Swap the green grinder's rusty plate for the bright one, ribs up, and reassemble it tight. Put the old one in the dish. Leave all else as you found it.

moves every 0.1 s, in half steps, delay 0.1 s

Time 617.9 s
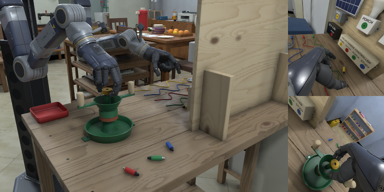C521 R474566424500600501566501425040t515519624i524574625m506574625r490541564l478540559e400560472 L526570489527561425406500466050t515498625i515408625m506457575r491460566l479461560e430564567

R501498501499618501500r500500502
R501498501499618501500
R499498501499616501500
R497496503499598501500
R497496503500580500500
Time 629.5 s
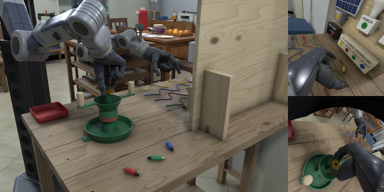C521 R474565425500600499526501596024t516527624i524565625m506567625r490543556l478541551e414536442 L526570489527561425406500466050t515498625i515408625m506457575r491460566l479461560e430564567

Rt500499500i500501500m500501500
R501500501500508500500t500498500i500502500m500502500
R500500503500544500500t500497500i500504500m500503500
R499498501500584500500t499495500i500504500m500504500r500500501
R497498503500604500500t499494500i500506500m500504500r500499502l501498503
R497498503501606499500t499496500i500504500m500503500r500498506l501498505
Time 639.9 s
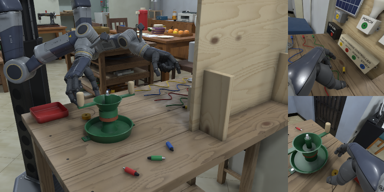C521 R456577443542586470442500419075t515502625i524592625m506592625r490540564l478540556e380566485 L526570489527561425406500466050t515498625i515408625m506457575r491460566l479461560e430564567

R525472480449534441500r500500502l500500502
R538496467460524455500
R550520453475514472500r500500501l501500501
R545532452487508487500l501500501
R537532458
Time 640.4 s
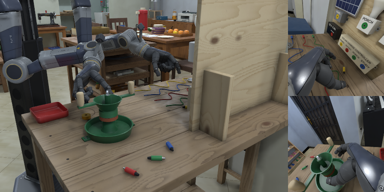C521 R467577432558553438427499432076t514501624i524592625m506592625r490540566l479540558e383566484 L526570489527561425406500466050t515498625i515408625m506457575r491460566l479461560e430564567

R528528466l500499501
R521522473
R511512486
hold
hold
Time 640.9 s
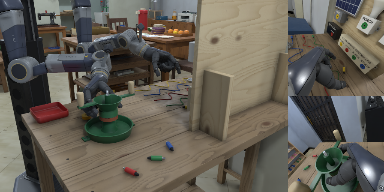C521 R473582426558553437427500432076t514501624i524592625m506592625r490540566l478539559e387565482 L526570489527561425406500466050t515498625i515408625m506457575r491460566l479461560e430564567

hold
hold
hold
R499500499
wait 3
Rt501508500i500491500m500491500
Rt501511500i500487500m500488500
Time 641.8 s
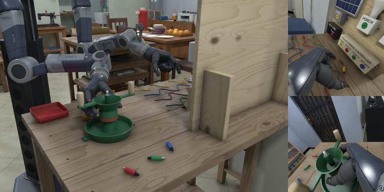C521 R473582426557553438427500432075t515502625i524592625m506592625r490540566l478539559e387565482 L526570489527561425406500466050t515498625i515408625m506457575r491460566l479461560e430564567

Rt500511500i500487500m500488500
Rt500510500i500488500m500488500
Rt500505500i500501500m500489500
Rt500509499i499496499m500498499r500500499l500500499
Rt501521497i499491499m500494498r500500497l501500497
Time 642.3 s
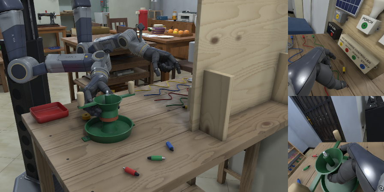C521 R472582426557553437426500432052t515511625i524580625m507577626r490540566l478539559e387565482 L526570489527561425406500466050t515498625i515408625m506457575r491460566l479461560e430564567

Rt502529494i499486498m499489496
R499480501r500500497l501501497
R499448501t502530494i498483498m499484496r500500497
R499418501r500500497l500500498
R497404503t506529494r500500497l500500498
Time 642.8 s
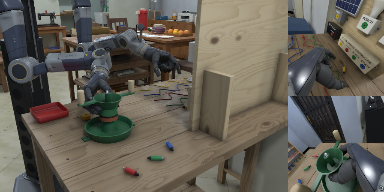C521 R473576426557553438426500432050t512514624i523578625m505578625r490540561l479540555e388565481 L526570488527561425406500466050t515498625i515408625m506457575r491460566l479461560e430564567

R497400500499498499500
R494398494499492499500t507530493m500485496r500501497l500501498
R487418470500474500500 L484498490500502500500
R475452435503444500500 L460498466501508501500
R465474417501430499500r499501499l500501499 L443498449501512501500
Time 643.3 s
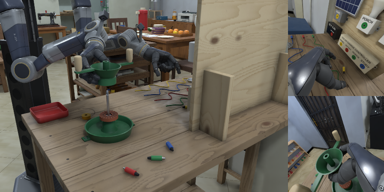C521 R472553421566554448438500422050t514513624i523578626m505578625r490541557l479541552e385565481 L524570487526561425406500467050t515498625i515408625m506457575r491460566l479461560e429564567

R466478424497438497500 L439498448503512500500
R475482438497448497500 L443500452503512500500
R482486445499452499500i499484497r500501499 L449500455501514501500
R483484443497452497500 L449500455501514501500
R480484441499450496500 L446500455503512500500
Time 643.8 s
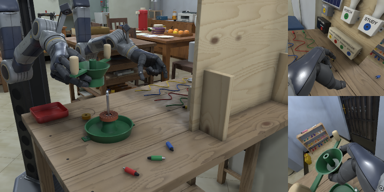C521 R465550403583554490487501401050t514513624i523578626m505577625r490542556l478541551e380566481 L508570472516563424402500479050t515498625i515408625m506457575r491460566l479461560e428564566

R479482439500450497500 L443500452503512500500
R479482436500450497500e520476407 L442498450503514500500
R479484434499444499500 L439498448503516500500
R479484431500440500500 L435500443503516500500
R480480432500442500500 L432502438503516500500
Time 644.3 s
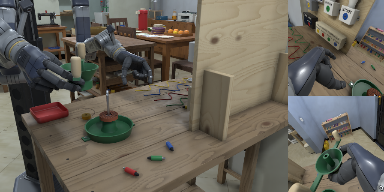C521 R460547387579553531537501407050t514513624i523578626m505577625r490542556l478541551e386557455 L492571458506565424400500492050t515498625i515408625m506457575r491460566l479461560e428563561

R483480438499448499500 L425504428503518500500
R486480452499458499500 L427510424503516500500
R490484476499476499500 L448528425501512501500
Rt507530494r500501500 L472542432500506500500
L487544445
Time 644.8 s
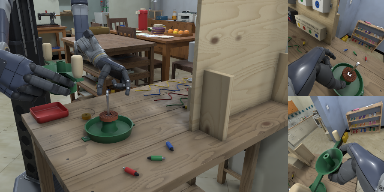C521 R456544374562553558568500427050t514513624i523578626m505577625r490542556l478541551e387543435 L475576437496567426400500505050t515498625i515408625m506457575r491460566l479461560e429558550

L494542455
L499536465
R499494501 L497526472
L497512486
hold
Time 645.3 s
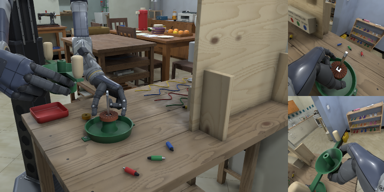C521 R457544375562553557568500426050t515513624i523578626m505577625r490543556l478541551e387543435 L474586425496567426400500505050t515498625i515408625m506457575r491460566l479461560e430553542

L500498506
Rt504531493
hold
hold
R499494504
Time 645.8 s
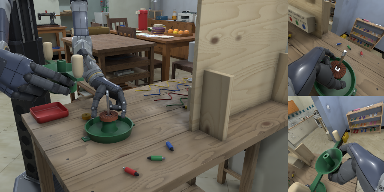C521 R457544375562553557568500426050t514513624i523578626m505577625r490543556l478541551e387543435 L474586425496567426400500505050t515498625i515408625m506457575r491460566l479461560e430553542

R497492506 L500496506
hold
hold
hold
Lt500496500i500506500
Lt500489500i500513500
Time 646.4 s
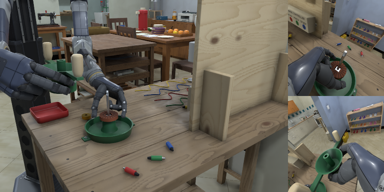C521 R456544375562553557568500426049t514513624i523578626m505577625r490543556l478541551e387543435 L474586426496567426400500505050t515498625i515409625m506457575r491460566l479461560e430553542

L499498504t500489500i500513500
Lt500490500i500513500
Lt500501500i500501500
Lt500496500i500505500m500500499l500500499
Lt501490499i501510499m500500497r500500497l501500497
L499496504t501486498i501514498
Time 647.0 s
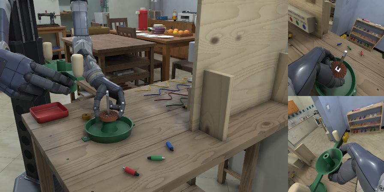C521 R457544375562553557568500426049t514513624i523578626m505577625r490543556l478541551e387543435 L474586426496567426400500505035t515489625i515421626m506456573r491460565l479461559e430553542

L499478504m500500497r500500497l501499497
R499494504t506531494 L499452504t500485498i501516497m500500497r499500497l501500497
L497420503m500500497l500500498
L499404504m500500497r500500497l500500498
L499394504
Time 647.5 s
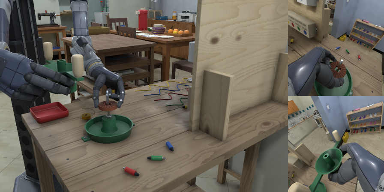C521 R457544375562553557568500426050t514513625i523578626m505577625r490543556l478541551e387543435 L474572426496567426400500505034t514488624i515422625m506456568r490460560l479461555e430553541

L494398508t502485499i502515498m500500497r500499497l500499498
L470430538
L445470575t503484498m500500497l500499498
L428500598500502500500r500499498
L418516602501502501500
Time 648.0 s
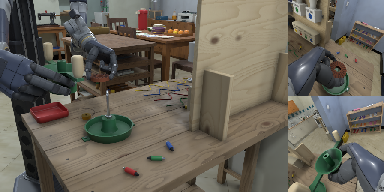C521 R457544375562553557568500426050t514513625i523578626m505577625r490543556l478541551e387543435 L464558439496567426400500506034t515488624i515421625m506456564r490459557l478459552e426558549

L411532589506506500500m500499499r500499499l500499499
L402544569513510499500
L394554547520516497500t501485499m500499499r499498499
L391560527524520496500
L390566511527522496500
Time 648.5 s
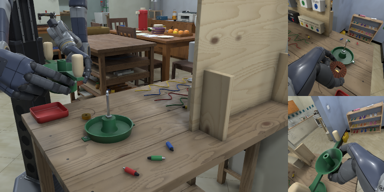C521 R457544375562553557568500426050t514513625i523578626m505577625r490543556l478541551e387543435 L437571455489577437401500517035t514488624i515421625m506455563r490457556l478458551e421564565

L394564504528524494500
L411552501523520494500
L434538501516514496500
L463520503508508497500
hold
